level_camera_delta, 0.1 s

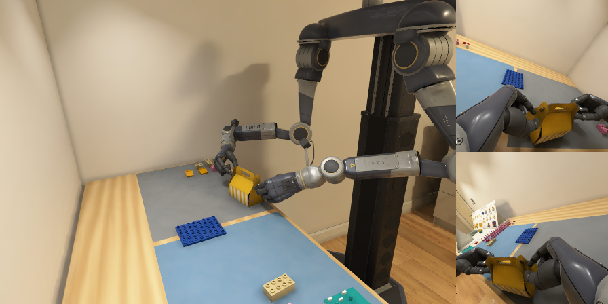R 4 406 930, 49 49 -72, -82 -1 -57, 1, tips 14 35 124, 16 57 126, 6 43 74, -9 40 66, -21 39 60. L 89 410 810, -50 49 71, 82 0 58, 1, tips 15 -35 124, 16 -58 126, 6 -44 74, -10 -40 66, -21 -39 59. Base. Camera 1263, -2 33 94, 100 5 0

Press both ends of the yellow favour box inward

R503502496504500502502t500500500i499505500m500500500r500500500l500500500 L498501503497501497502t500500500i499497500m500501500r500500500l501500500 B500500500
